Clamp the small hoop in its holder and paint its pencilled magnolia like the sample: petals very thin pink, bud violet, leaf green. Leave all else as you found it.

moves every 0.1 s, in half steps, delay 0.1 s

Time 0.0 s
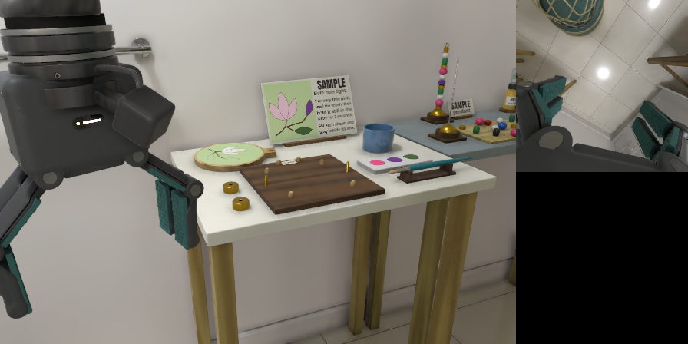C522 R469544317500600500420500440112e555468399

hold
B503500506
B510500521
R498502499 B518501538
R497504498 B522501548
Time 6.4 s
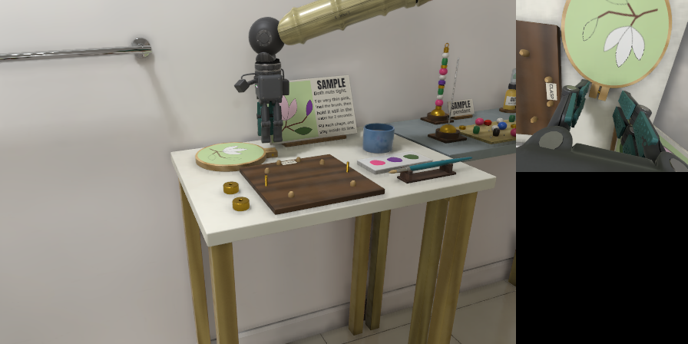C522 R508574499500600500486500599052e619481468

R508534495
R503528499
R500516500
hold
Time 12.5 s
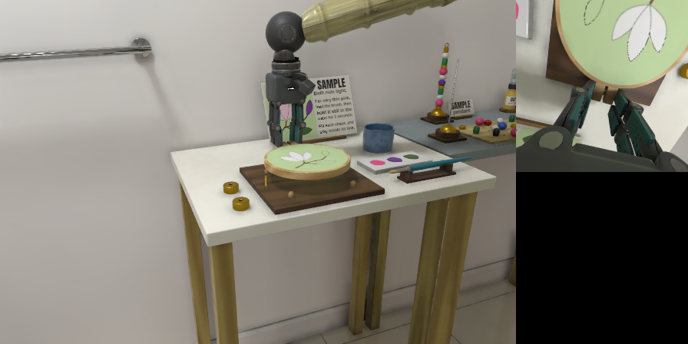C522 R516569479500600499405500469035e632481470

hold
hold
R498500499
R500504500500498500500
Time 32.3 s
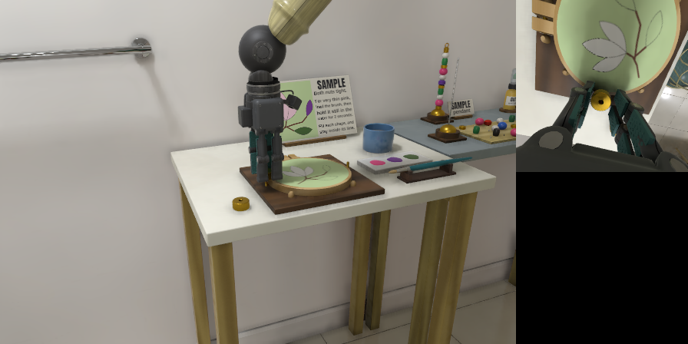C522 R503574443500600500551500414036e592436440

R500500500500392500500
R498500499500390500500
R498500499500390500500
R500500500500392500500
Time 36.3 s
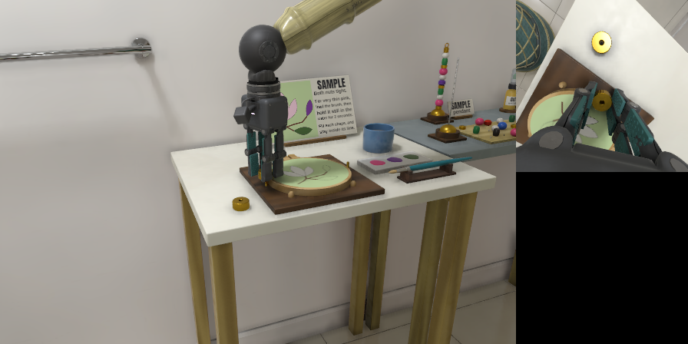C522 R503574443500600500463500593029e609463461

R503500499500604500500
R501500498500606500500
R501500498500608500500
R502500497500608500500
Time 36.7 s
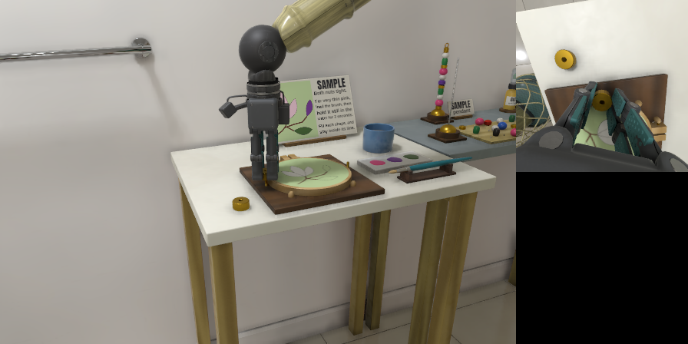C522 R503574443500600500530500595029e606457458

R504500498500608500500
R504500498500608500500
R502500497500610500500
R502500497500610500500
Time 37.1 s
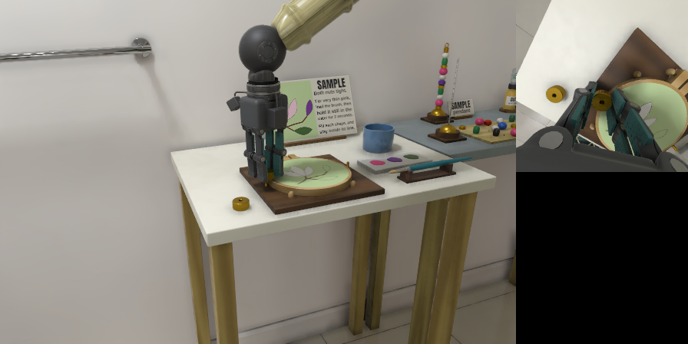C522 R503574444500600500590500544029e602450453

R502500497500610500500
R502500497500610500500
R502500497500608500500
R502500497500610500500
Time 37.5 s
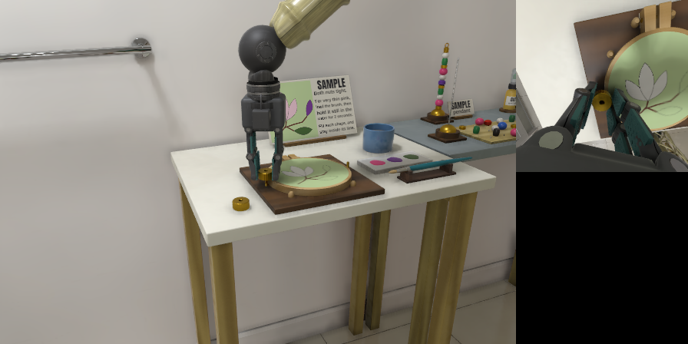C522 R503574444500600500590500456029e597442447

R502500497500610500500
R502500497500608500500
R502500497500606500500
R502500497500588500500e461460448
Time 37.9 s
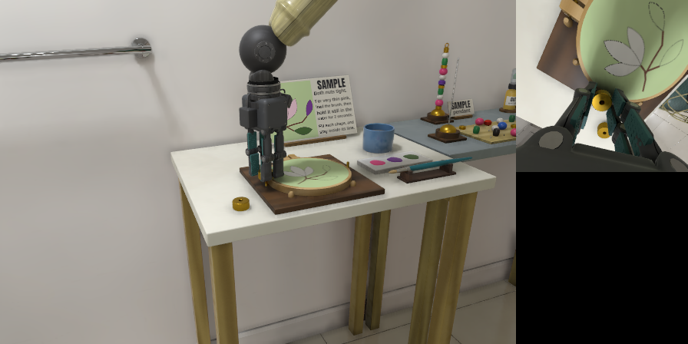C522 R503574443500600499530500405029e590434439

R501500498501548498500
R501500498501516498500
hold
hold
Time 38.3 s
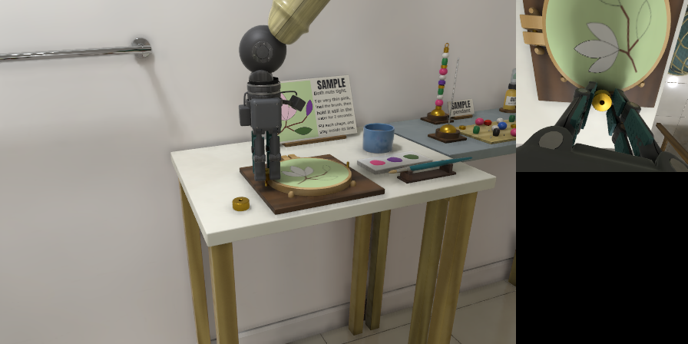C522 R503574443500600500509500400029e587431434

R501500498500486500510
R501500498500468500508
R501500498500434500500
R498500499500406500500
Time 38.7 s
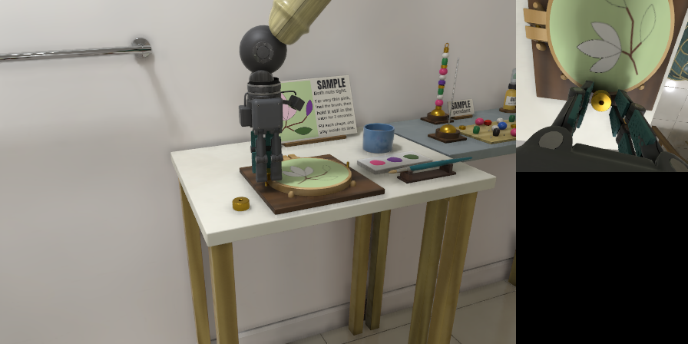C522 R503574443500600499534499406037e589434438

R500502500500392500500
R500502500500392500500
R500500500500392500500
R498498499500392500500
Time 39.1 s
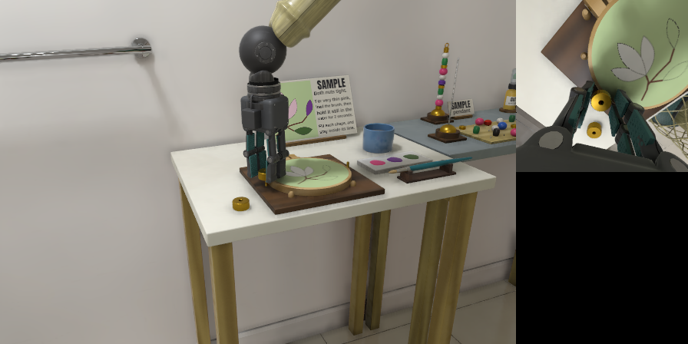C522 R503574443501600500591499459037e597443447

R498500499500392500500
R500500500500392500500
R501500498500392500500
R501500498500390500500
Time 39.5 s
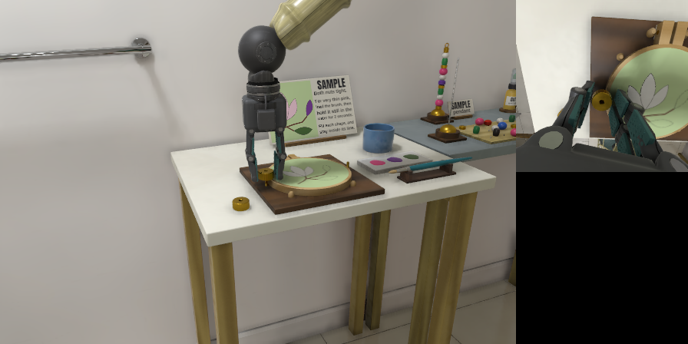C522 R503574443501600500596499528037e602451454

R499500497500390500500
R500500500500390500500
R500500500500392500500
R500500500500390500500
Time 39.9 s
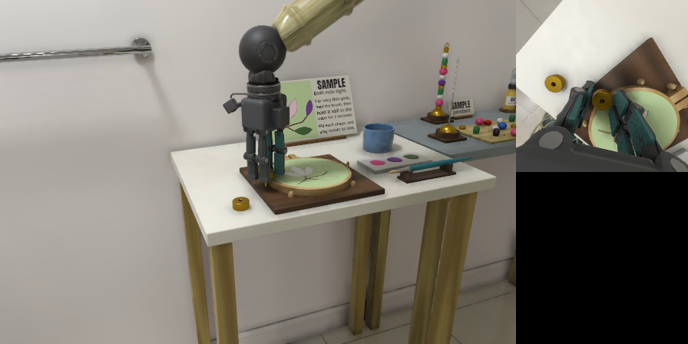C522 R503574443500600501536499593037e606458458

R498500499498394499500
R498500499500396500500
R500500500500396500500
R501500498500396500500
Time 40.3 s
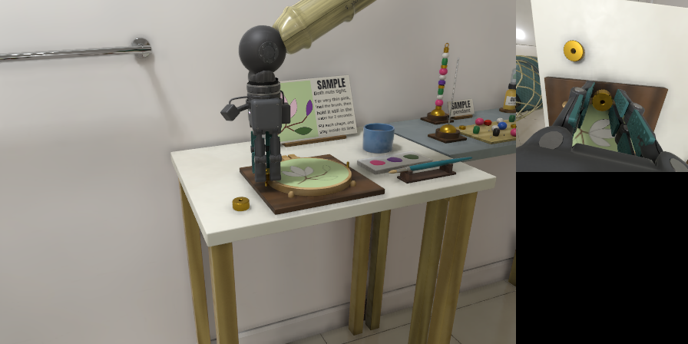C522 R503574443500600500469500595037e609464461

R500500500500396500500
R498500499500396500500
R500500500500396500500
R500498500500396500500
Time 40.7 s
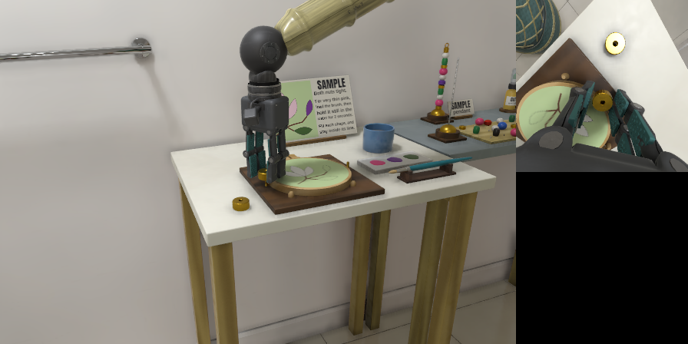C522 R503574443500600500411500546037e611469463

R501500498501396498500
R498500499501398498500
R498500499500396500500
R500500500500396500500
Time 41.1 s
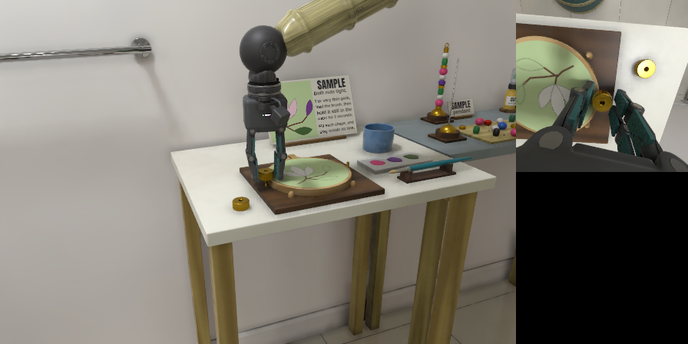C522 R503574443500600500407500462037e612472465

R503500499500416500500
R500500500500456500500
R498498499
hold
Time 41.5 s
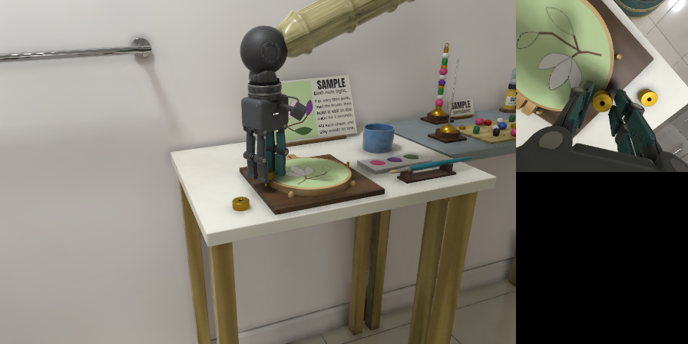C522 R503574443500600500429500430037e613474465

hold
R500500500500514500484
R500500500500532500500
R499500497500562500500
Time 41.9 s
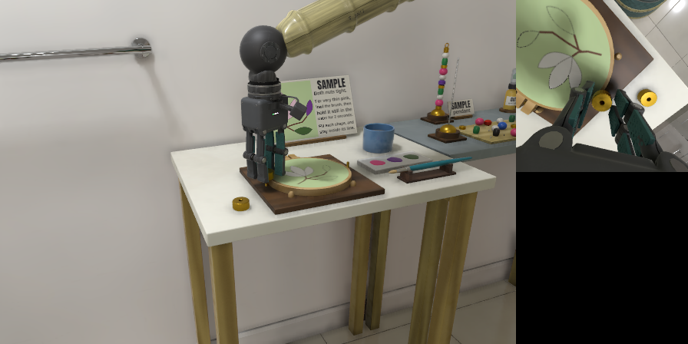C522 R503574443500600500424500435029e613474465

R501498498500588500500
R501498498500602500500
R501498498500604500500
R501498498500604500500
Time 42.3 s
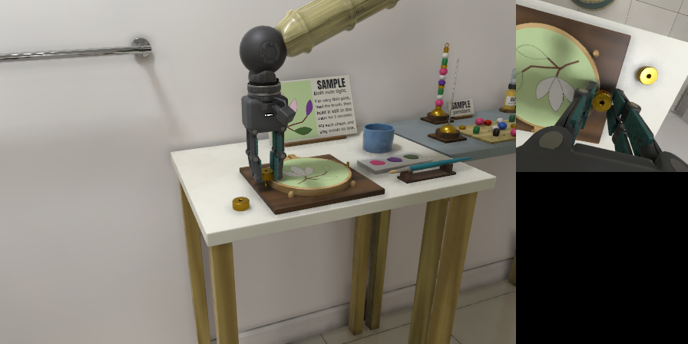C522 R503574443500600500400500494029e611470464

R501498498500604500500
R501498498500606500500
R501498498500604500500
R501498498500604500500e495482492
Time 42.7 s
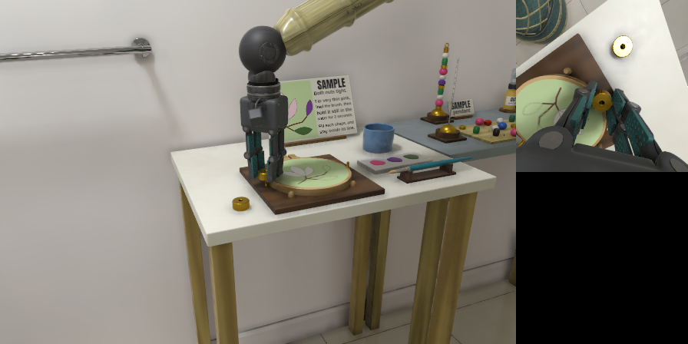C522 R503574443500600500431500572029e609465462

R503498499500604500500
R503498499500604500500
R503498499500604500500
R501498498500604500500
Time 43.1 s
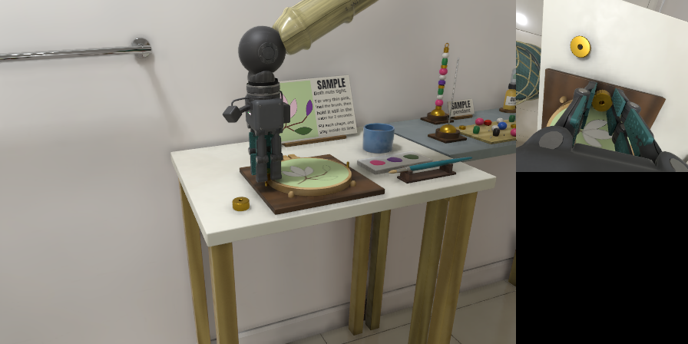C522 R503574443500600500501500600029e607461460

R501498498500608500500
R502498497500610500500
R502498497502610501500
R504498498502608501500
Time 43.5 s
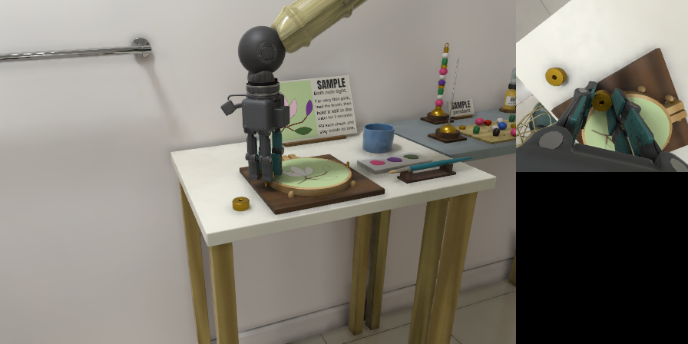C522 R503574444500600500565500576029e604455456

R502498497500610500500
R502498497500610500500
R502498497500608500500
R502498497500608500500
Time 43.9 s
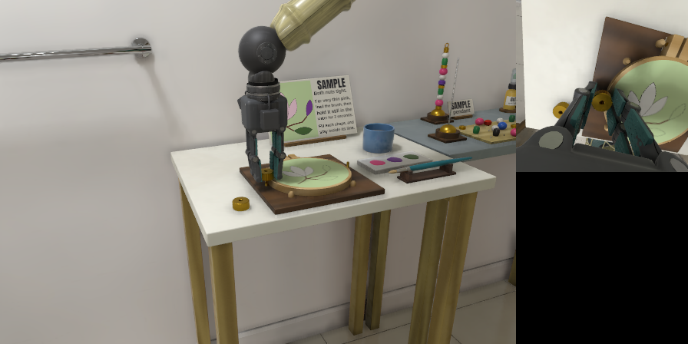C522 R503574444500600500600500505029e600447451

R502498497500610500500
R502498497500610500500
R502498497500610500500
R502498497500608500500e462454451
